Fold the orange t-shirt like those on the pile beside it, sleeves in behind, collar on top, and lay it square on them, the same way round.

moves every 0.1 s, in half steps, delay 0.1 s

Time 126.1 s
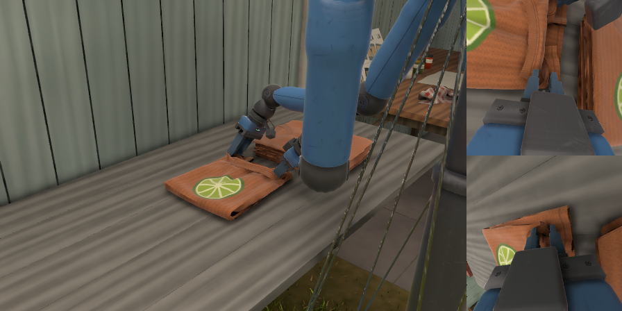C525 R502652584448585496563542565024e591588534 L537651551462576553569484571023e544595442

R522488521507500495500 L518486518514500488500
R520484521507500493500 L518482516514500488500
R518478520507500493500 L517478510512500487500
R516470516507500493500 L518472502510502487500
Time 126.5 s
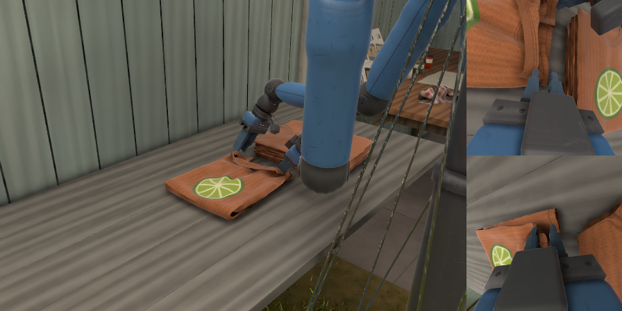C525 R506649589452588500565535567024e593589534 L541648555469573561566470569023e543595441

R515460512507500493505 L515466494508502487505
R511450505507500493500 L508458481503502490500
R510448501505500495500 L502456472497502494500
R506468499502500496500 L499472480
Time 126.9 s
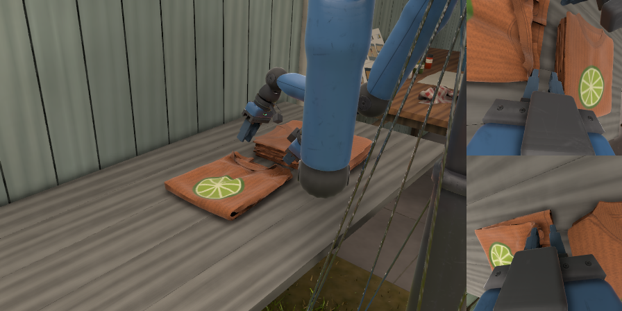C525 R509641591456590504566529569024e593589534 L544641553476573564564462567023e543595437

R502490500
hold
hold
R500500500 L500500500
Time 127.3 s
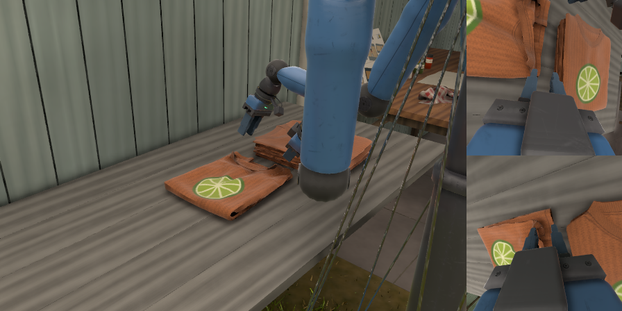C525 R510637591458590505567527569029e593589534 L543637551477574563564463567028e542595435

hold
hold
hold
R508498497504500502500 L474496485496502500500
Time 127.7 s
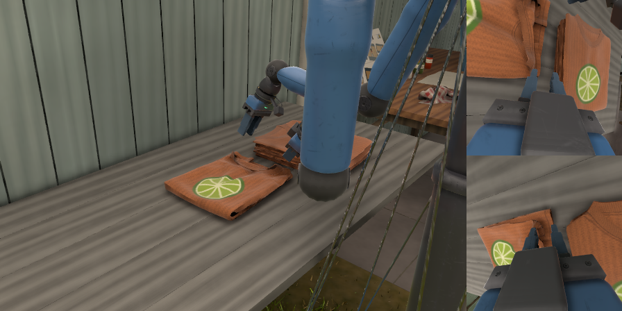C525 R510637591458590505567527569029e593589534 L543637551477574563564463567028e542595435

R519498494506500503500 L447494471490504499500
R524498489506502501500 L437494470490504497500
R522496485506502501500 L437496474490502497500
R523496481506502503500 L440496480490502499500
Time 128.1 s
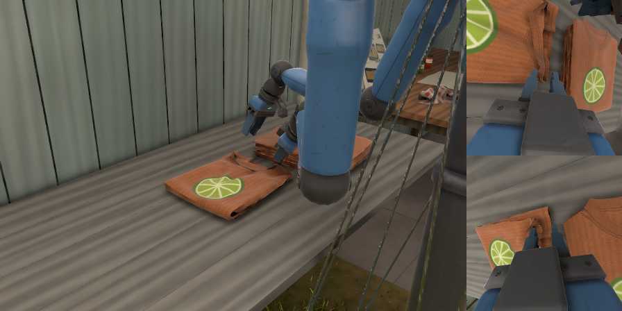C525 R514637589457590509567526570029e598591529 L532637545480578559565465568028e542595431

R525498477506502503500 L441496485490502501500
R528498471508502503500 L438496492490502499500
R529496465508502503500 L438496496488502499500
R530496457508502503500 L436496500488502499500
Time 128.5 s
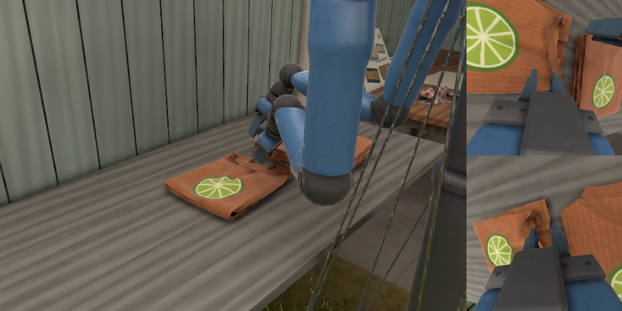C525 R519636583455588514568523570029e607594521 L519636543482583553566470569028e542595434

R529498449508502503500 L435498506490502499500
R527498447508502503500 L440498513490502499500
R523498448506500503500 L445498517488502499500
R517500448506500503500 L451500522488502499500
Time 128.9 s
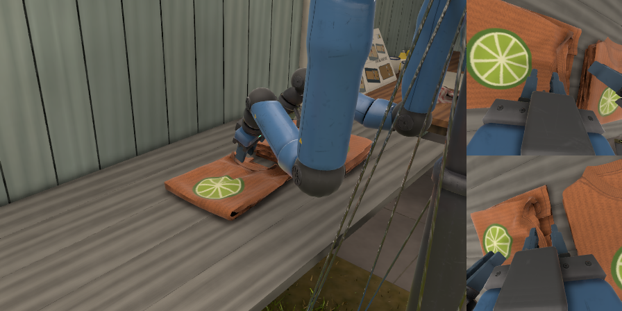C525 R526635572453586520568521570029e617595512 L505635544484587547567475570028e539594444

R509500447506502503500 L456500527488502499500
R503500444506502503500 L460500529488502499500
R497500441508500503500 L462500529490502499500
R493500443508500503500 L464502528490502497500
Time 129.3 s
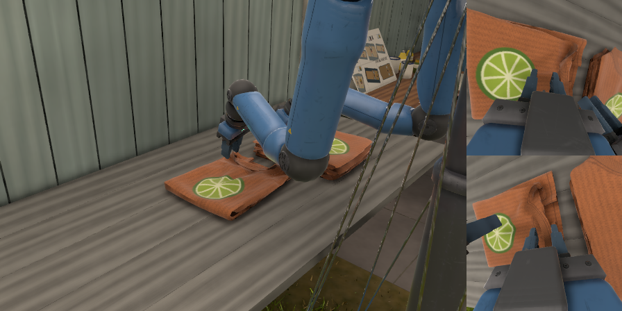C525 R527635560452584525568519570029e626594507 L496636550487591539568480570028e533592456

R489500446 L471500525490502497500
R486500452504500500500 L477500523492500499500
R485502458506500501500 L481502522494500499500
R483502460 L485500520494500499500
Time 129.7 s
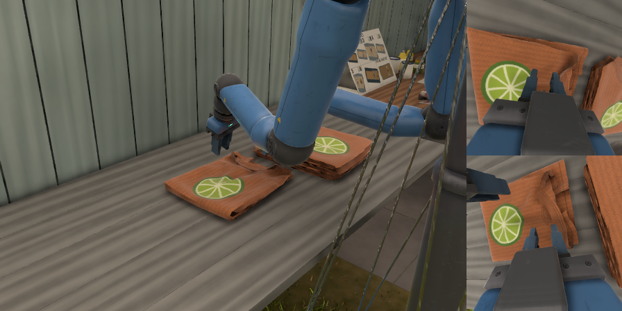C525 R525635549451582529568516571029e630594508 L489636556489594533568483571028e528589465

R483502460504500500500 L490500519494500499500
R481500461 L496500520496500500500
R478500465502500500500 L498500518496500500500
R486500480 L499500510
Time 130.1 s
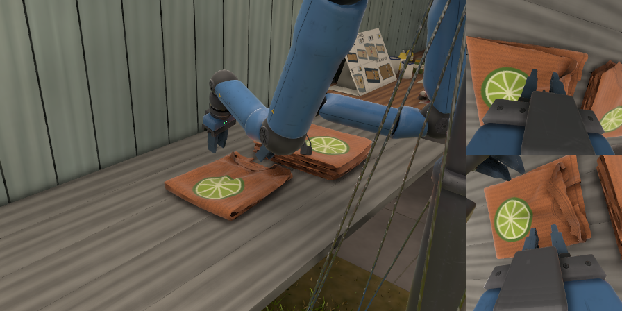C525 R521636541451581531569514571029e629594510 L487636560489595530568485571028e526586470

hold
R500500500500500500500 L500500500
hold
R500500498
